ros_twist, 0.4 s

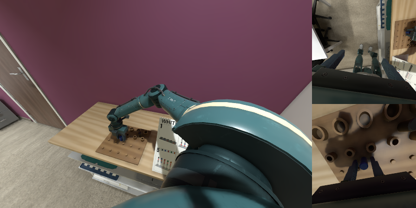R 537 -267 29, 1 0 -100, -94 -35 -1, 37. L 393 140 443, 0 0 -100, 0 -100 0, 110. Base. Head -52 36. Camera 83 -69 632, 50 -64 -59, -79 -62 0

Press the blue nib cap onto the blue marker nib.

right_twist: {linear: {x: 0.000, y: 0.000, z: 0.000}, angular: {x: 0.00, y: 0.00, z: 0.00}}
right_gripper: {position: 0.015}
left_twist: {linear: {x: 0.000, y: 0.000, z: 0.000}, angular: {x: 0.00, y: 0.00, z: 0.00}}
left_gripper: {position: 0.110}
cmd_vel: {linear: {x: 0.000, y: 0.000}, angular: {z: 0.000}}
head: {pan: 0.00, tilt: 0.00}
